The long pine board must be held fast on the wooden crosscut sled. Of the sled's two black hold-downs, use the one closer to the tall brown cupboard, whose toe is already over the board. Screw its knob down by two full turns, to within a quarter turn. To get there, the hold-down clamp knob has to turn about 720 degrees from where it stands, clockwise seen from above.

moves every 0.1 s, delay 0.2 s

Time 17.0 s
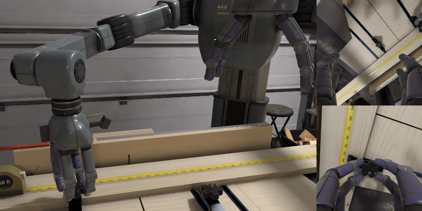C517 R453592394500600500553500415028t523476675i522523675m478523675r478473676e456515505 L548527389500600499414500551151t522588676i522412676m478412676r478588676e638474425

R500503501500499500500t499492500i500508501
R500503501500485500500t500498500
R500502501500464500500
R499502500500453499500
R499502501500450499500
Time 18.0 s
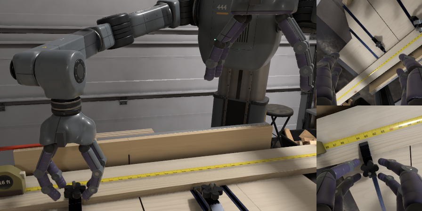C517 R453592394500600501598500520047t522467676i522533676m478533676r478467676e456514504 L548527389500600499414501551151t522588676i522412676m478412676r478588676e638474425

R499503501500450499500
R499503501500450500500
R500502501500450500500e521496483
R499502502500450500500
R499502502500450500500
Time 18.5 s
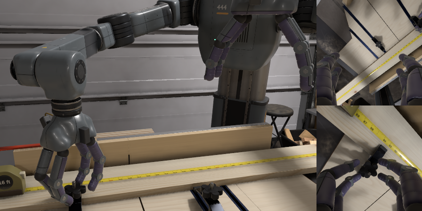C517 R454592394500600501541500591047t522467676i522533676m478533676r478467676e456514504 L548527389500600499414501551151t522588676i522412676m478412676r478588676e638474425

R499502501500450499500
R499502501500450499500
R500502501500450500500
R499502501500450500500
R499502501500450500500
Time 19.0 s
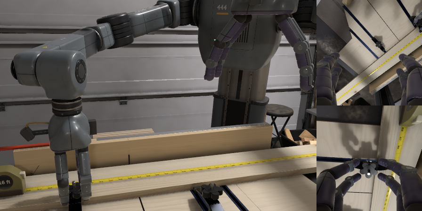C517 R453592394499600500449500586047t522467676i522533676m478533676r478467676e456514505 L548527389500600499414500551151t522588676i522412676m478412676r478588676e638474425

R499502500500453500500t500503500i500497500m500497500r500504500
R500502500500469499500t500511500i500488500m500489500r500512500
Rt500511500r500512500
Rt500501500i500498499m500499500r500502499
R498502501500500500500t500502499i500496498m500496498r500506497
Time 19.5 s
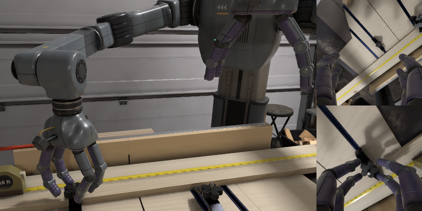C517 R454592394500600500407500537031t522475676i522525676m478525676r478475677e455514505 L548527389500600499414500551151t522588676i522412676m478412676r478588676e638474425

Rt500506497i500491496m500491496r500512495
Rr500512496
Rt500507498i500491497m500491497r500513496
R498501501500503500500t500507498i500490497m500491498r500514496
R498501501500520500500t499508497i500489496m500489496r500516494
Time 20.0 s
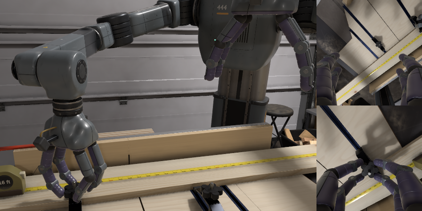C517 R454592394499600500407500537025t523477675i522520674m478521674r478477675e455514505 L548527389500600499414500551151t522588676i522412676m478412676r478588676e638474425

R498501501500539500500i500489496r500515495
R498502501500548500500
R498501501500551500500
R498501502500551500500
R498501502500551500500
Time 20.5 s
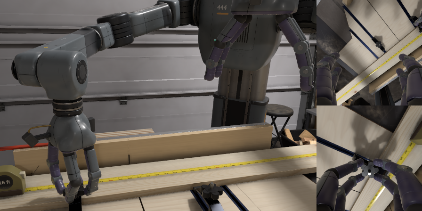C517 R454592394499600500450499587023t522478674i522520674m478520674r478477675e456514504 L548527389500600499414500551151t522588676i522412676m478412676r478588676e638474425

R498501502500551500500
R499501501500550500500
R499501501500550500500
R499501501500550500500
R499501501500550500500
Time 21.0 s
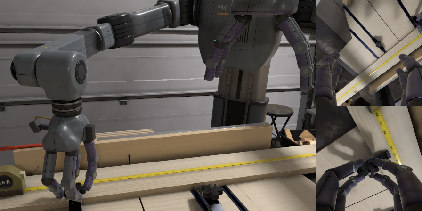C517 R454592394500600501542499591023t522478674i522520674m478521674r478478675e456514504 L548527389500600499414500551151t522588676i522412676m478412676r478588676e638474425

R499501502500550500500
R499501502499550500500
R499501501500550500500
R499501501500550500500
R499501501500550500500e523500481
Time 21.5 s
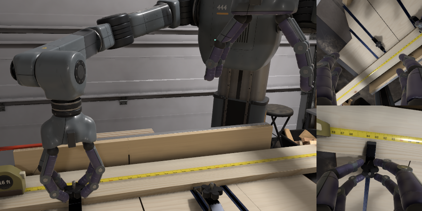C517 R453592394500600501598500518023t522478674i522520674m478521674r478478675e456514504 L548527389500600499414500551151t522588676i522412676m478412676r478588676e638474425

R499501501500550500500
R500501501500550500500
R500501501500550500500
R499501501500545499500
R499501501500527499500
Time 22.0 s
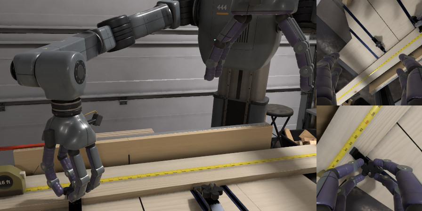C517 R453592394500600500572500430023t522478674i522520674m478521674r478478675e456516505 L548527389500600499414501551151t522588676i522412676m478412676r478588676e638474425

R499501501500509500500
hold
hold
Rt500506498i500490496m500490497r500513495
Rt500499500i500499499m500499499r500504498
Rt500486502i500514502m500514502r500488501
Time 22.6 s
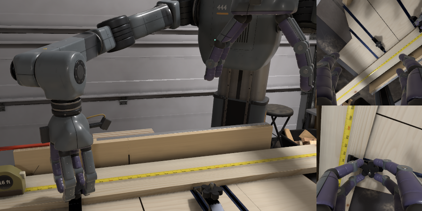C517 R453592394500600500553500415023t523478674i522520674m478521674r478478675e456517505 L548527389500600499414500551151t522588676i522412676m478412676r478588676e638474425

R499500500t499479502i500524502m500523502r500479501
R500494501t499478501i500525502m500523502r500477501
R500488502t500488500i500515501m500514501r500485501
R499479501t500496500r500494500
R500471501
R500463501t500501500
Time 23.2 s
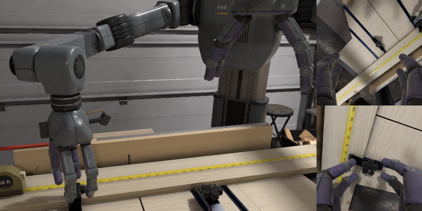C517 R453587394500600500553500415071t522454676i522545676m478544676r478456676e455514505 L548527389500600499414500551151t522588676i522412676m478412676r478588676e638474425

R499460501
R499461501
R499467501
R499476501
R499484500
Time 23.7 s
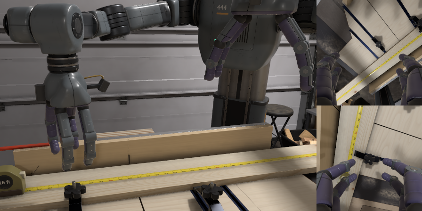C517 R454566395500600500553500415071t522455676i522545676m478544676r478455676e452506506 L548527389500600499414500551151t522588676i522412676m478412676r478588676e638474425

R499493500
hold
R499502501
hold
hold
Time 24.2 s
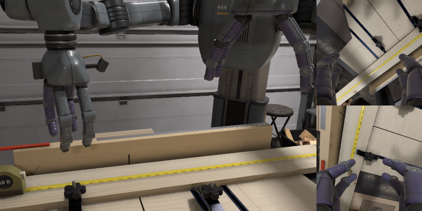C517 R454559394500600500553500415071t522455676i522545676m478544676r478455676e452504506 L548527389500600499414500551151t522588676i522412676m478412676r478588676e638474425

hold
hold
hold
hold
hold
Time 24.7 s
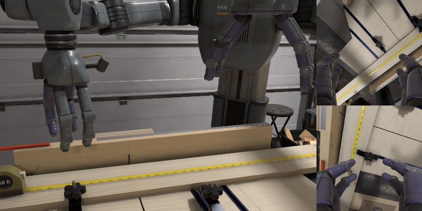C517 R454559394500600500553500415071t522455676i522545676m478544676r478455676e452504506 L548527389500600499414500551151t522588676i522412676m478412676r478588676e638474425

hold
hold
hold
hold
hold
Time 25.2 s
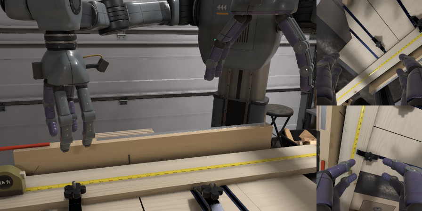C517 R454559394500600500553500415071t522455676i522545676m478544676r478455676e452504506 L548527389500600499414500551151t522588676i522412676m478412676r478588676e638474425

done
